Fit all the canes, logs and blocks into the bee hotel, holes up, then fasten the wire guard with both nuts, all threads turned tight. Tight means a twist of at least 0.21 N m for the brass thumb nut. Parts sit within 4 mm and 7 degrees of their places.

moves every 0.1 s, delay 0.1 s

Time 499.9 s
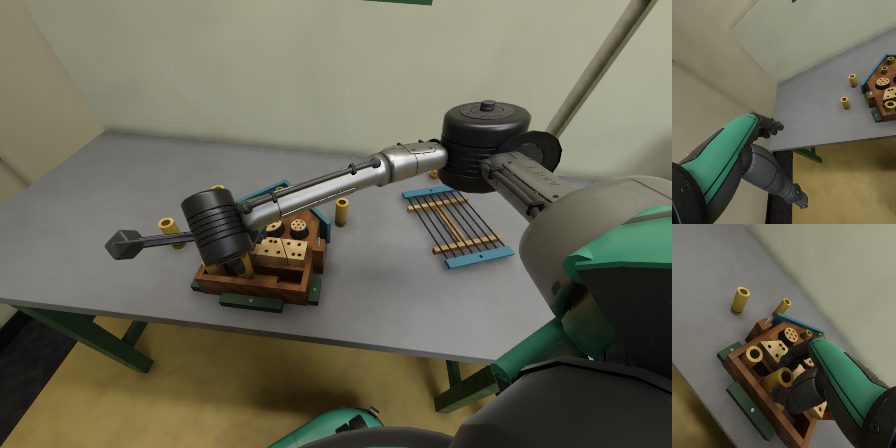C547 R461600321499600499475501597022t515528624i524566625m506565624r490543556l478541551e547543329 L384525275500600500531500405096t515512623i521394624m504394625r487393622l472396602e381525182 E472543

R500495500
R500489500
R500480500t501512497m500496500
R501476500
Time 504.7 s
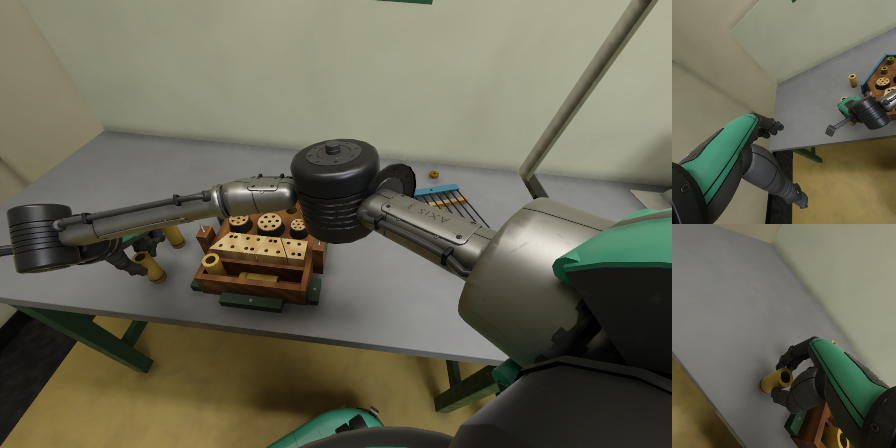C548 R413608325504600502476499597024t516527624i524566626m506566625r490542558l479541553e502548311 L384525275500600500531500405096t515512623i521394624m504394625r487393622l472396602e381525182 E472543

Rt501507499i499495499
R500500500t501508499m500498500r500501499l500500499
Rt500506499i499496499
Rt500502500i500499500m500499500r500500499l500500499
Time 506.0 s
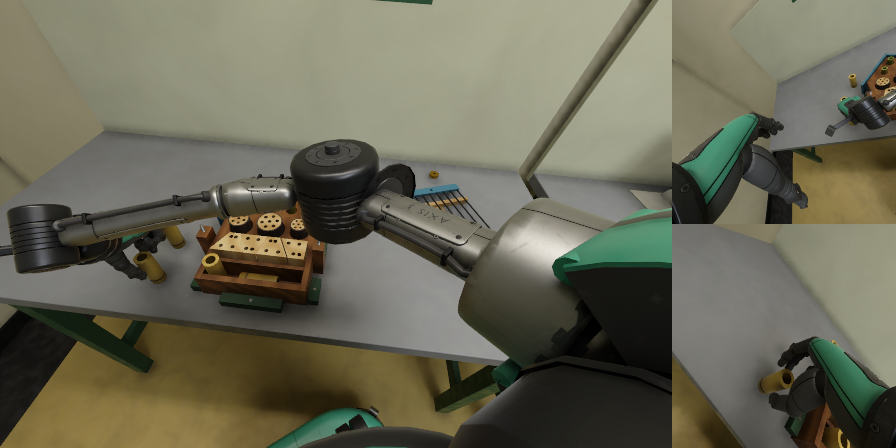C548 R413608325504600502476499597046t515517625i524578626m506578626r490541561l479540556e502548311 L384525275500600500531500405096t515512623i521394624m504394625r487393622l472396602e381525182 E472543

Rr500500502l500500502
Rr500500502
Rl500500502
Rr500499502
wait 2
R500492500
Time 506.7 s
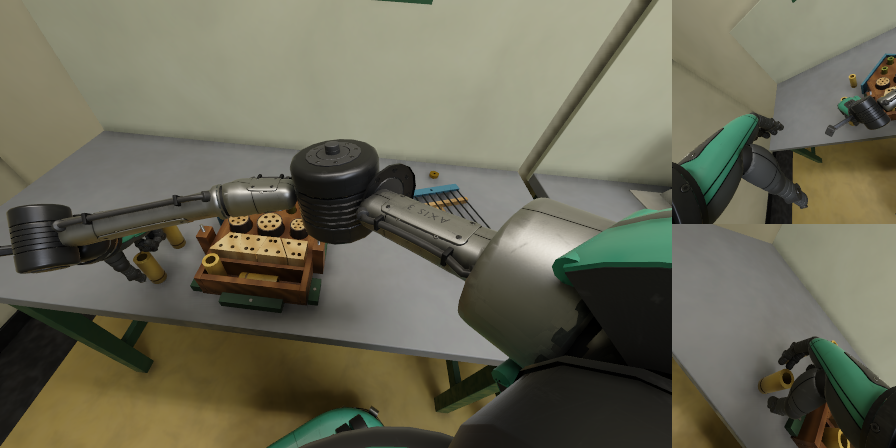C548 R413608325504600502476499597051t515513625i524580626m506580626r490540566l478539560e502548311 L384525275500600500531500405096t515512623i521394624m504394625r487393622l472396602e381525182 E472543

R500483499
R500468499
R500458499499500501500
R500456500498500502500e503480507
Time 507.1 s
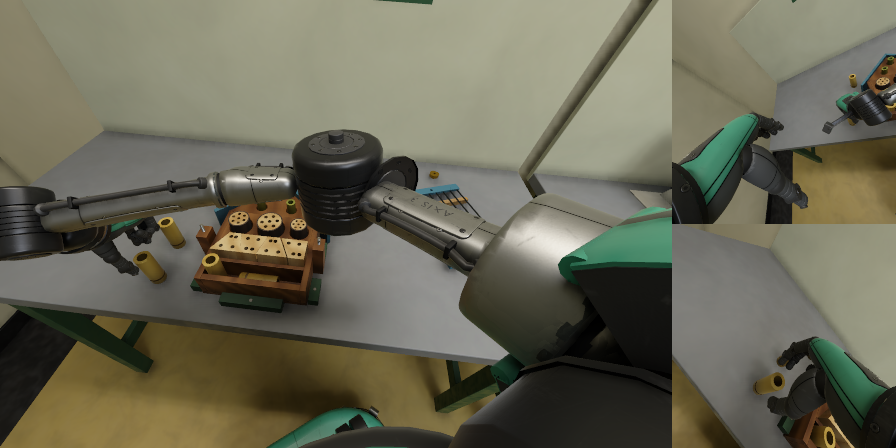C548 R413600324503600502476499597051t515513625i524580626m506580626r490540566l478539560e502546312 L384525275500600500531500405096t515512623i521394624m504394625r487393622l472396602e381525182 E472543

R500462500498500502500e503482506
R500473500499500502500e502487504
R500483500
R500492500
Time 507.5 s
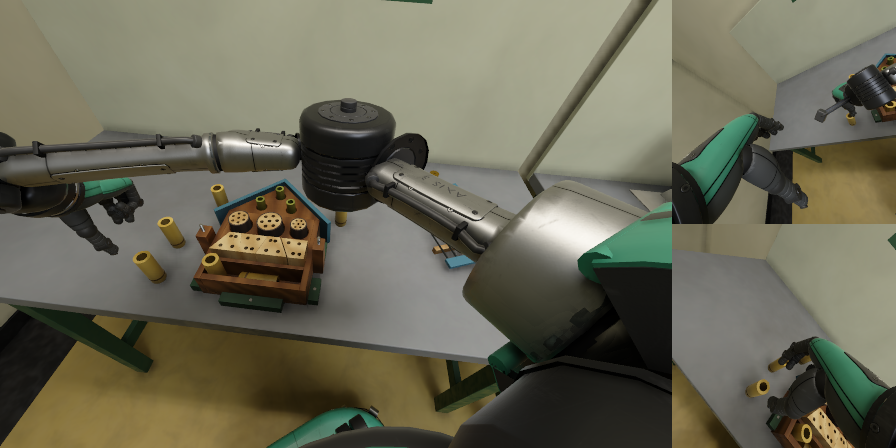C548 R413586324500600500476500597051t515513625i524580626m506580626r490540566l478539560e503539314 L384525275500600500531500405096t515512623i521394624m504394625r487393622l472396602e381525182 E472543

R500497500
hold
hold
R501507500t500503500i500497500m500497500
R501515500499500500500t500504499i500498499m500498499
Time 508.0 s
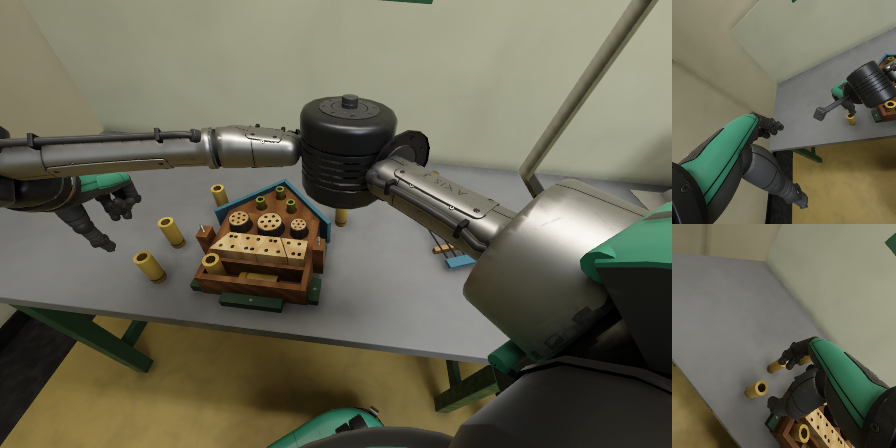C548 R413584324500600500476500597051t515513625i524580626m506580626r490540566l478539560e503538314 L384525275500600500531500405096t515512623i521394624m504394625r487393622l472396602e381525182 E472543

R501524500t500508499i499496499m500496499r500500498l501501498
R500527501t500501500i500499500m500499500r500500501l501500500
R500523500t500503500i500497500m500498500r500500499l501500499
R500514500t500498500i500500501r500500501l500500501
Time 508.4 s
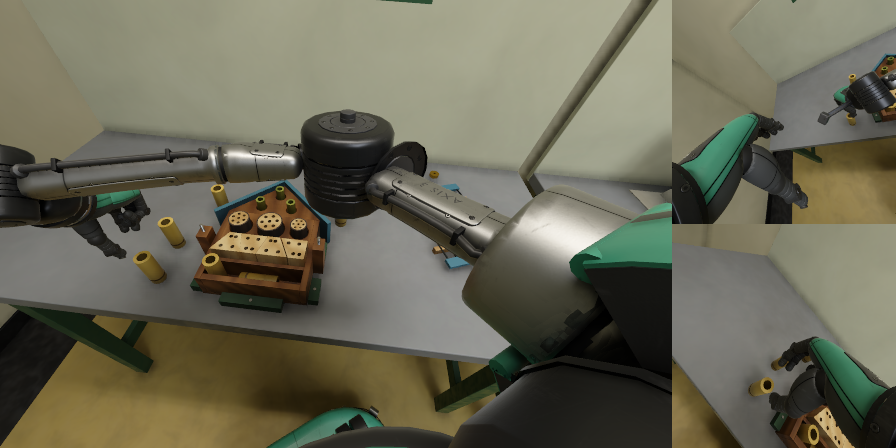C548 R413593324500600499476501597042t515519624i524576625m506577625r490540565l479539559e504542314 L384525275500600500531500405096t515512623i521394624m504394625r487393622l472396602e381525182 E472543

R500507499m500499500
R501503500i500501500
R500501500
hold
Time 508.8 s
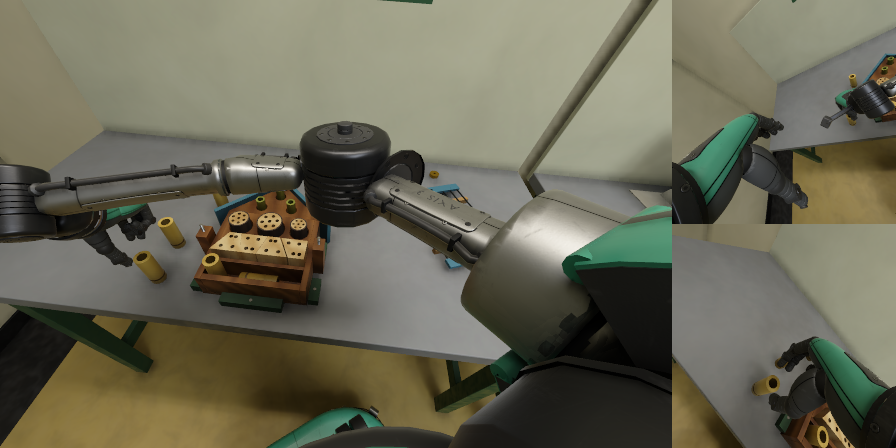C548 R413597324500600499476501597043t515518624i524576626m506576625r490540566l479539560e504544314 L384525275500600500531500405096t515512623i521394624m504394625r487393622l472396602e381525182 E472543

hold
hold
R501506500t500503500i500499500m500499500
R502512500500500501500t500507500i500497500m500497500r500500498l500500498
R502516500t500504500i500496500m500497500r500500501l501500500
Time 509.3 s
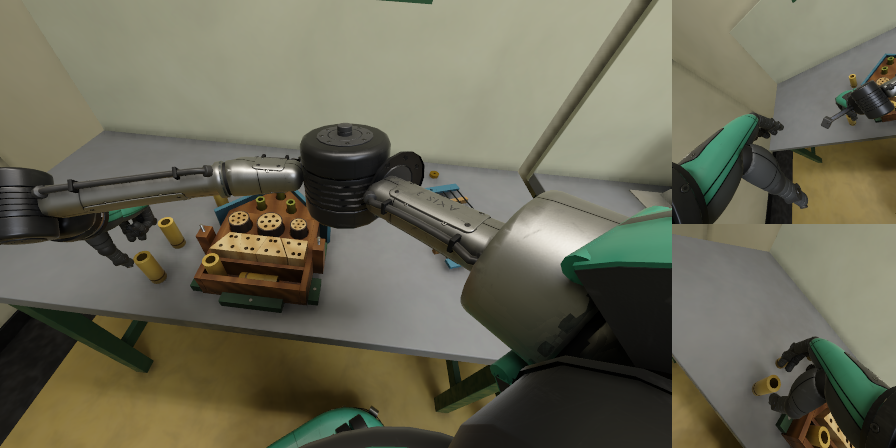C548 R413599324500600499476501597042t515519624i524576625m506575625r490540566l479539560e504544314 L384525275500600500531500405096t515512623i521394624m504394625r487393622l472396602e381525182 E472543

R501516500t500503500r499500500
R501514500m500499500r500500501l500500501
R500510500t500502500i500499500m500499500e499501499
R500504500501501500500t500507499i500496499m500496499r500500498l500500498
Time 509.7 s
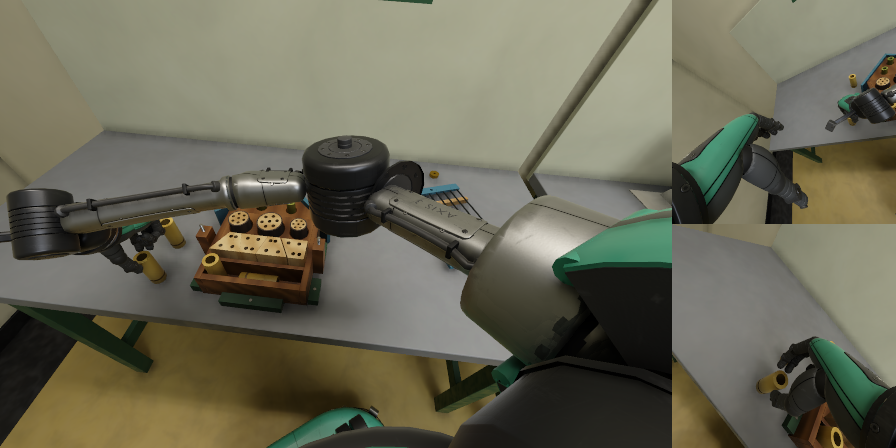C548 R413605324500600499476501597035t515523624i524572625m506573625r490540566l479539560e504548313 L384525275500600500531500405096t515512623i521394624m504394625r487393622l472396602e381525182 E472543

R500500500t500501500i500499500m500500501r500500501l501500500
R500499500500500500500t500505499i500497500m500497500r500500499l500500499
Rt500499501i500500501m500499501r500500501l500500501
Rt500502501i500496500m500495500
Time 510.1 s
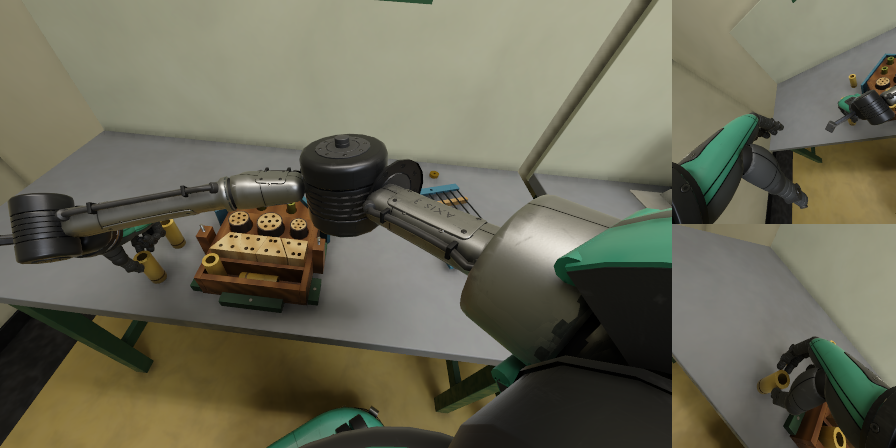C548 R413605325499600500476500597028t515527624i524569625m506570625r490540565l479539559e504547313 L384525275500600500531500405096t515512623i521394624m504394625r487393622l472396602e381525182 E472543

R501500500i500499500m500499500
Rt500508498i500495499m500495498r500500498l500500499
Rt501513496i499493498m500493497r500500497l501500497
hold
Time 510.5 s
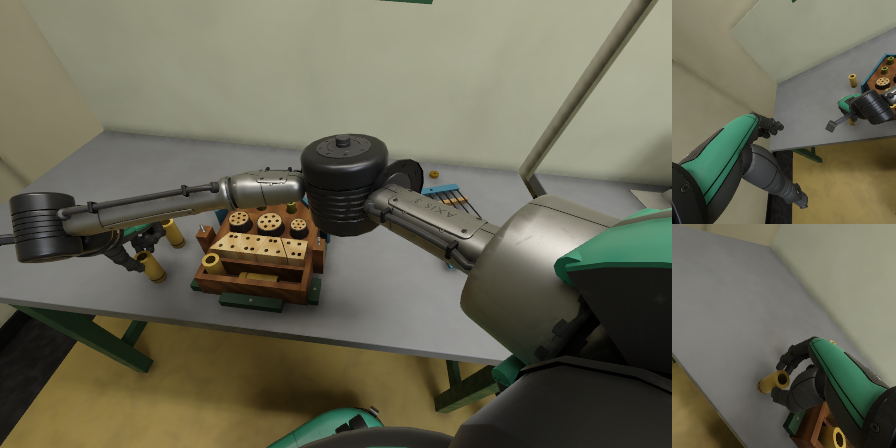C548 R413605325499600500476500597024t515528624i524567625m506568625r490540565l478539559e504547313 L384525275500600500531500405096t515512623i521394624m504394625r487393622l472396602e381525182 E472543

Rt501512496i499493498r500500497l501501497
Rr500500497
Rt501513497l500500498
Rm499493498r500500497l500500498
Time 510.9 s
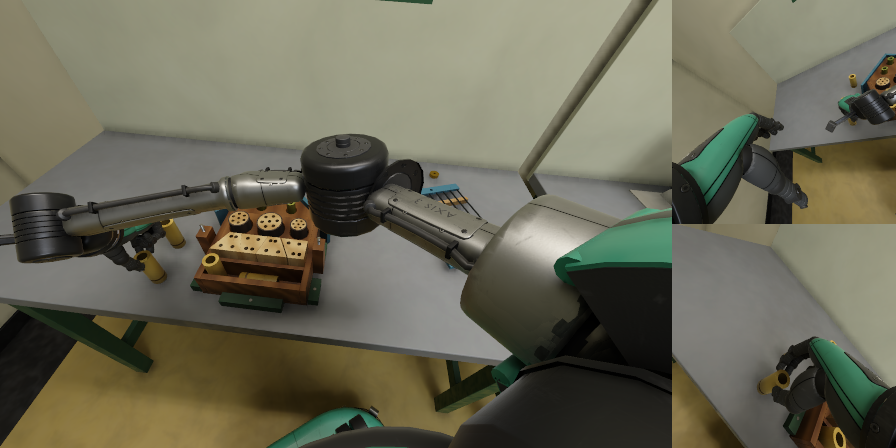C548 R413605325500600500476500597023t515529624i524566625m507567625r490540561l479540555e504547313 L384525275500600500531500405096t515512623i521394624m504394625r487393622l472396602e381525182 E472543

hold
Rr500501497l500501498
hold
Rt501512497i499494499l500501498
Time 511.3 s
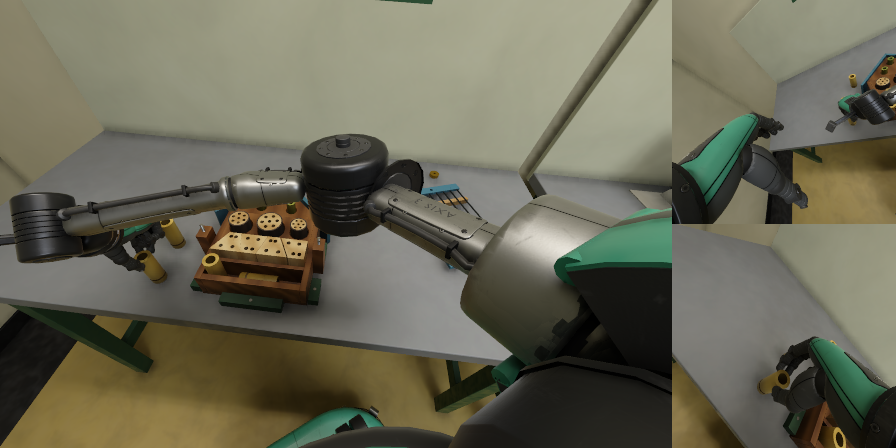C548 R413605325500600500476500597023t515529624i524566625m506567625r490541558l479540553e504547313 L384525275500600500531500405096t515512623i521394624m504394625r487393622l472396602e381525182 E472543

Rt500511497m500494499r500501499
R500499500l500501499
R500494500t500510498i499495499m501495499r499501499l500501499
R500486500t500509498r499501499
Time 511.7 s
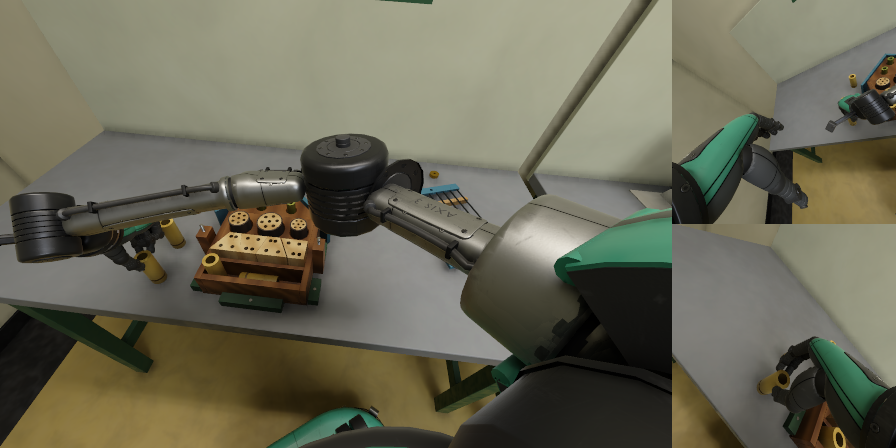C548 R413605325500600500476500597023t515529624i524566625m506567626r490542557l478541551e504547313 L384525275500600500531500405096t515512623i521394624m504394625r487393622l472396602e381525182 E472543

R500470500t500507498i499496499m500496498
R501456499t500506498i499497499r500501499
R504444499t500505499m500497499r500501500l501500501e503473507
R511442499t500506498r500500501l501499501e507463510
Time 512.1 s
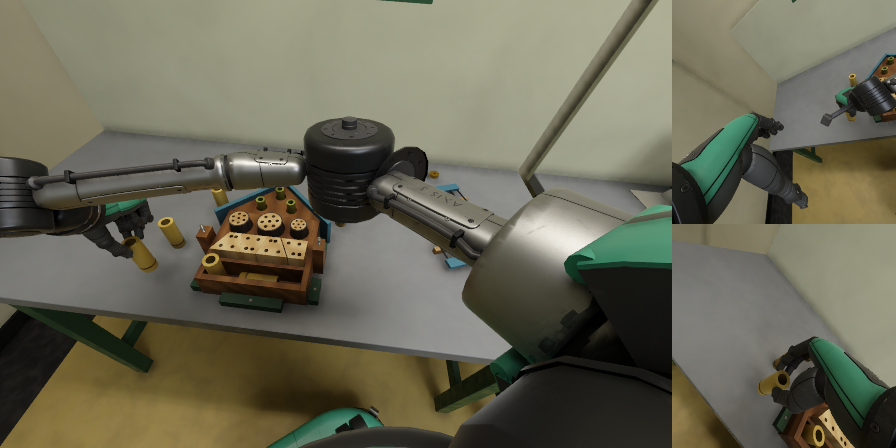C548 R413592324499600500476500597024t515528624i523566625m506567625r490543556l478542551e505543314 L384525275500600500531500405096t515512623i521394624m504394625r487393622l472396602e381525182 E472543

R531453498t501510498i500496499m500496499e525468519
R552471496t501511497e543483526
R565488496t501512497i499495499m500494498r500501499l500500499e553496527
R568497496t501511497i499495499e557501523
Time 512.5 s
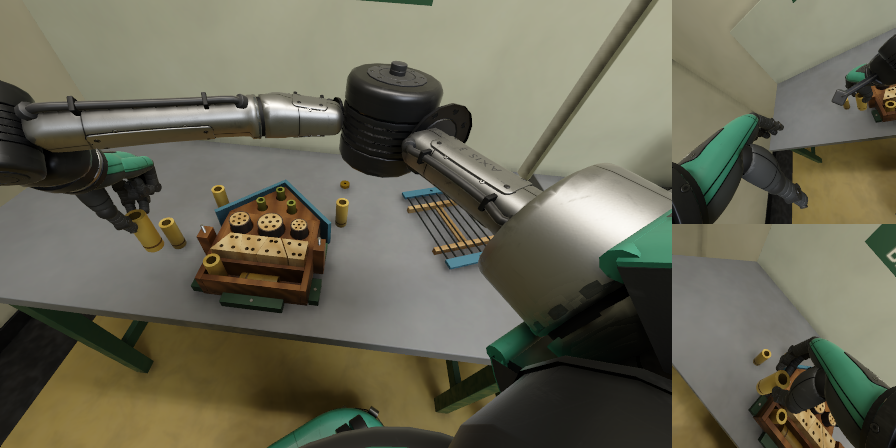C547 R428576323499600500476499597023t515528624i524566625m506567625r490542557l479541552e514532322 L384525275500600500531500405096t515512623i521394624m504394625r487393622l472396602e381525182 E472543

R567502495t501510498l500501499e556503517
R562504495m500495498e555504512
R552511495
R539516497t500509498i499496499
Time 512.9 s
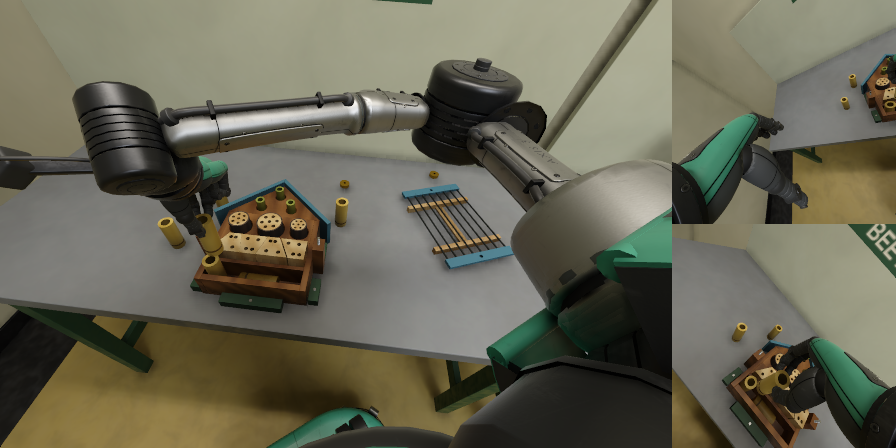C548 R454576322499600500476499597023t515528624i524566625m506567625r490543556l478542551e537533329 L384525275500600500531500405096t515512623i521394624m504394625r487393622l472396602e381525182 E472543

R523516498t500508498m500496499
R510512499500500499500t500507498
R502508500i500497499
R501504500
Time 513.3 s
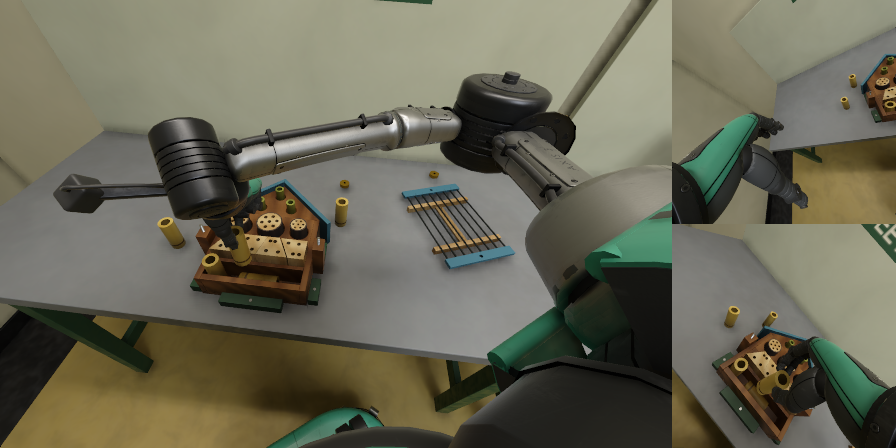C548 R462582321499600500476500597023t515528624i523566625m506567625r490543556l478542551e547536330 L384525275500600500531500405096t515512623i521394624m504394625r487393622l472396602e381525182 E472543

R501502500
Rt500509498i499496499
Rm500495498
Rt501510498
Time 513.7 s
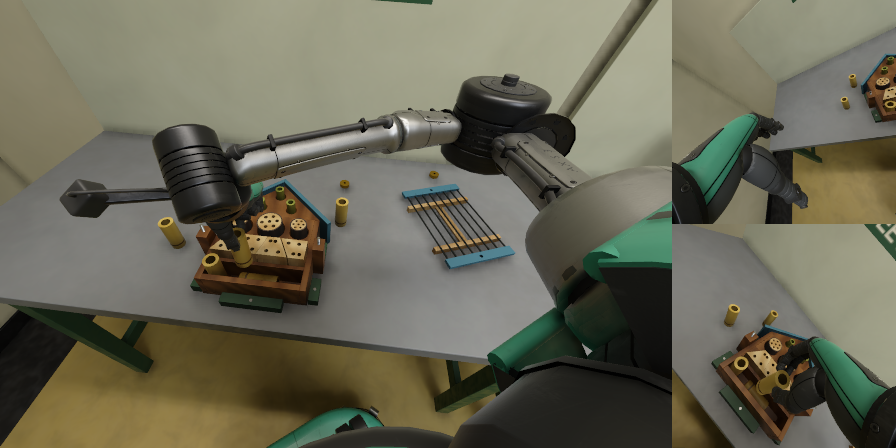C548 R462582321500600500476500597023t515528624i524566625m506567625r490543556l478542551e548536330 L384525275500600500531500405096t515512623i521394624m504394625r487393622l472396602e381525182 E472543

Ri499495499
hold
R500500500
R499502500501500500500t500508498i499496499m500496499
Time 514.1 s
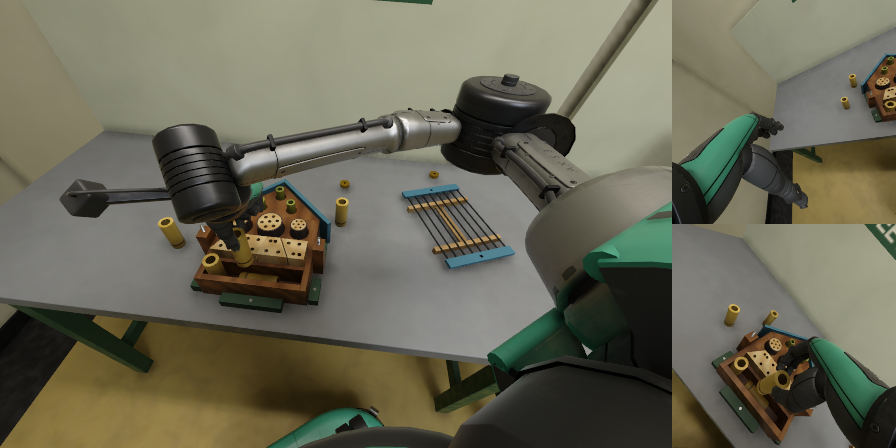C548 R462583321500600500476500597023t515528624i524566625m506567625r490543556l478542551e548536330 L384525275500600500531500405096t515512623i521394624m504394625r487393622l472396602e381525182 E472543

R499505499
R499509499501500500500t500507498
R499511500i500497499
R498512500
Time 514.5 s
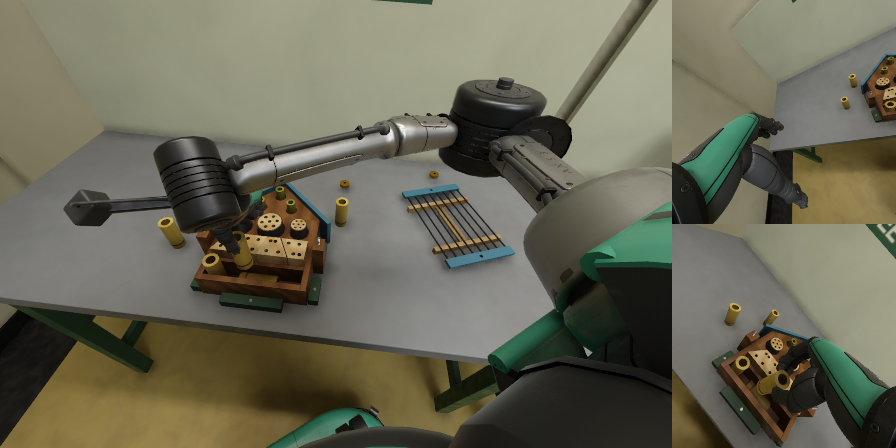C548 R462585321500600501476499597023t515528624i523566625m506567625r490543556l478542551e547537330 L384525275500600500531500405096t515512623i521394624m504394625r487393622l472396602e381525182 E472543

R497511500t500508498
R497508500t500509498i499496499
R498504500t500510497i499495499m500495498
hold
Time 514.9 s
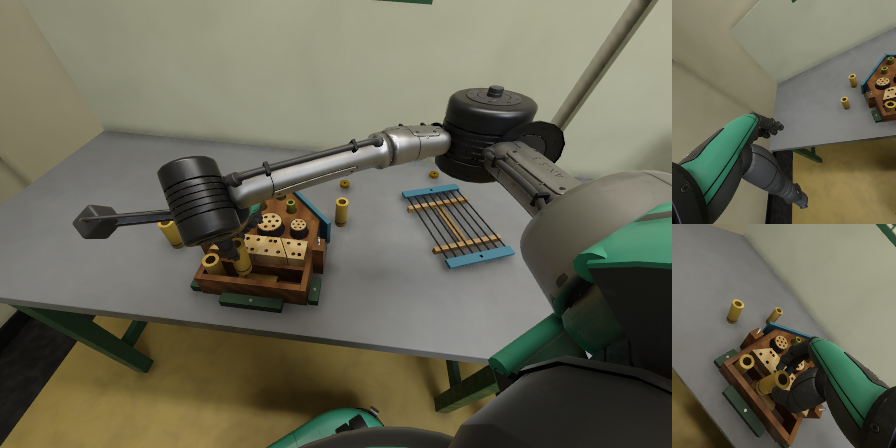C548 R461589321500600501476499597023t515528624i524566625m506567625r490543556l478542551e546540330 L384525275500600500531500405096t515512623i521394624m504394625r487393622l472396602e381525182 E472543

R500501500t501510498
hold
Rt501511497m500494498
Rt501511497
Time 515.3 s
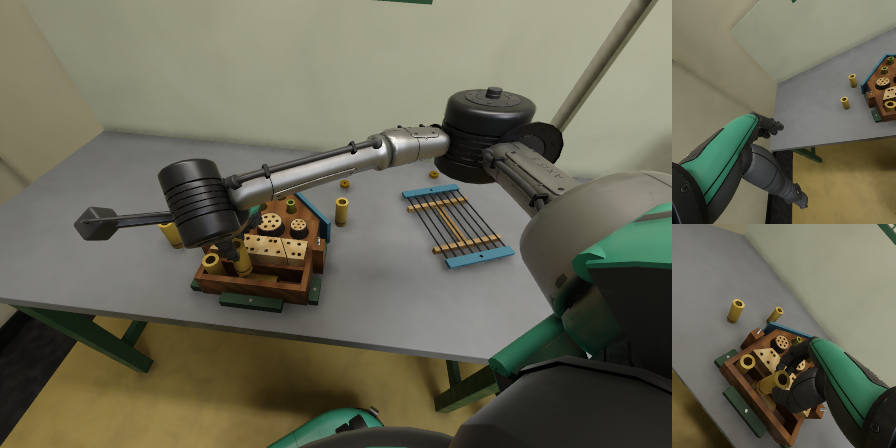C548 R461590321500600501476499597023t515528624i524566625m506567625r490543556l478542551e546540330 L384525275500600500531500405096t515512623i521394624m504394625r487393622l472396602e381525182 E472543

Rt501510498m500495499
Rt500509498
R501500501
R501501501t500508498i499496499m500496498
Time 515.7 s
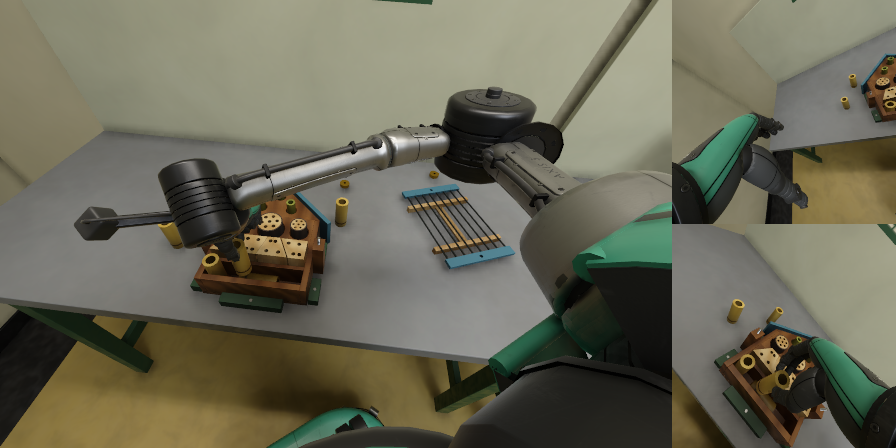C548 R461590321500600501476499597023t515528624i524566625m506567626r490543556l478542551e546540330 L384525275500600500531500405096t515512623i521394624m504394625r487393622l472396602e381525182 E472543

R501505500t500507498e501499500
R500507500i500497499
R500508500
R500507500t501509498i500496499
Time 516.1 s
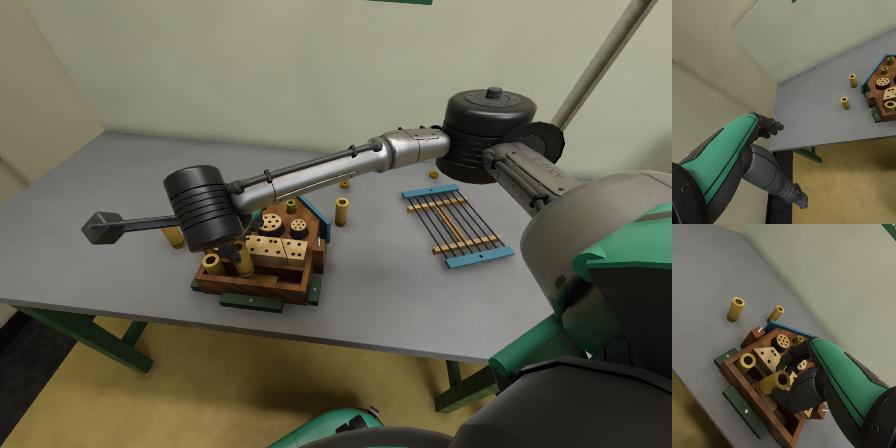C547 R461592321500600501476499597023t515528624i524566625m506567625r490543556l478542551e546540330 L384525275500600500531500405096t515512623i521394624m504394625r487393622l472396602e381525182 E472543

R500504500t501511497i499495499m500495498
R500501500t501512497m500494498
hold
hold
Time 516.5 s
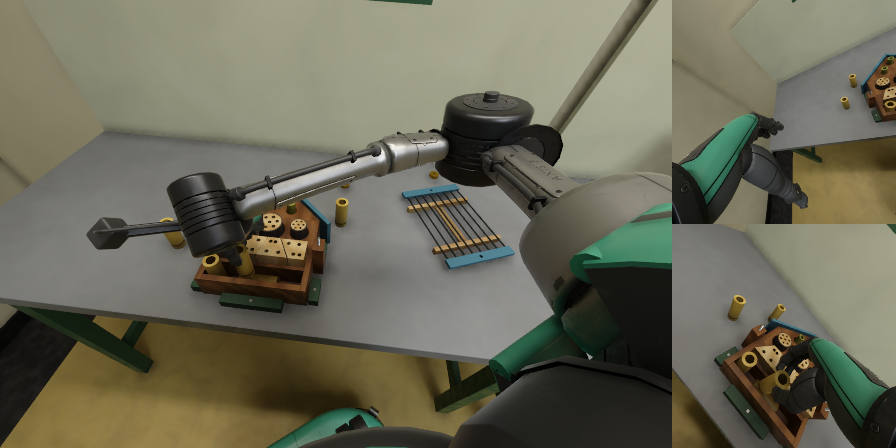C548 R461594321500600501476499597023t515528624i524566625m506567625r490543556l478542551e546541330 L384525275500600500531500405096t515512623i521394624m504394625r487393622l472396602e381525182 E472543

R500505500500500501500
R500510499
R501515499
R500516500
R501512500t501510498
